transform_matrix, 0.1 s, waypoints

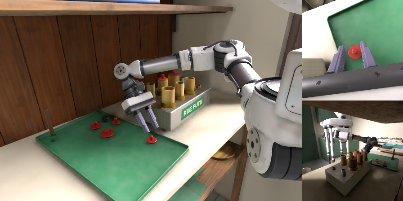R 632 10 66, -63 -6 -77, -9 100 -1, 32. Base. Camera 154 345 420, 75 -53 -40, -59 -81 -3
matrix: -0.772 -0.087 -0.630 0.632 -0.063 0.996 -0.061 0.010 0.633 -0.008 -0.774 0.066; gripper: 0.032
base: 0.000 0.000 0.000

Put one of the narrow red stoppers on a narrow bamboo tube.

matrix: -0.779 -0.074 -0.623 0.632 -0.054 0.997 -0.051 0.009 0.625 -0.006 -0.780 0.046
